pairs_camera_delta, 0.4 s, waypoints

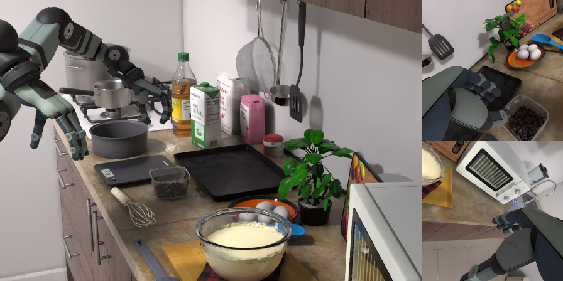R -256 11 1180, 1 95 33, 91 13 -40, 81, tips 13 -10 103, 18 89 104, 3 90 105, -11 90 102. L -149 -54 1858, 6 99 -9, -100 7 4, 23, tips 13 -23 103, 18 -58 105, 3 -61 105, -10 -60 102. Camera 751, -1 -95 -33

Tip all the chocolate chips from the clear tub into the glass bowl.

R: position x=+0 y=+0 z=+1 rotation rx=+0.0 ry=+0.0 rz=-0.1 | L: position x=+16 y=+67 z=+56 rotation rx=-14.9 ry=-12.6 rz=-3.4 grip=+4 thumb thumb_x=-1 thumb_y=+4 thumb_z=+1 index index_x=+0 index_y=-2 index_z=+1 middle middle_x=+0 middle_y=+1 middle_z=+1 ring ring_x=+0 ring_y=+0 ring_z=+0
